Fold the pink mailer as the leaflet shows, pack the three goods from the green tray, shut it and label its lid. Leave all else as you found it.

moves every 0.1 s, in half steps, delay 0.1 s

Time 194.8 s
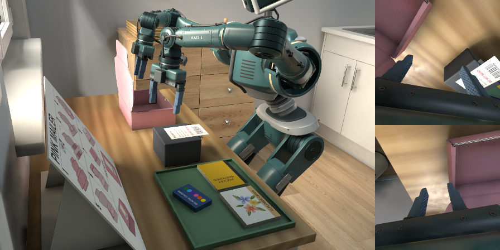C524 R453600598484598493545501411040e483556674 L487602508491599496581505442098e556539467

R496464571512486474500 L574502392505440496500
R497480547507492484500 L577502392503440495500
R498494517505498493500 L577502392503440495500e597530464
R498502501 L579504388503438495500
L575504391505440496500e589556473
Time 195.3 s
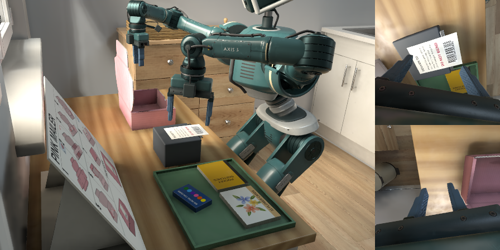C524 R452594609500600500552500415040e484555676 L507602479496600498600504494098e583547455

L572508396505440496500
L566514404502444496500
L549532428500462497500
L531552453500482497500
L515568474
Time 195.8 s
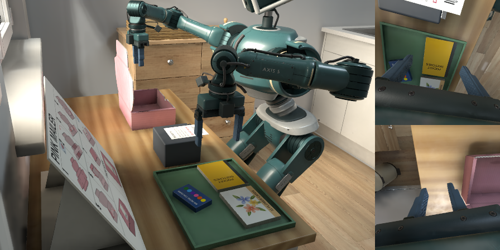C524 R452594609500600500552500415040e484555676 L524607456499600501592500538098e599560452

L507570486
L503548495
hold
hold
hold
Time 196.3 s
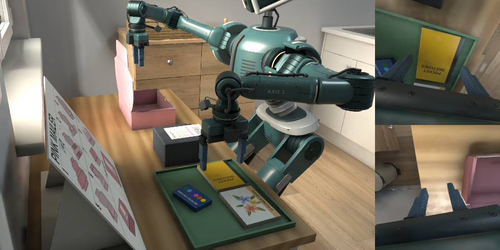C524 R452594609500600500552500414040e484555676 L525618454500600500592500539098e600563452

hold
hold
R501498502 L499498498
hold
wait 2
L503514497
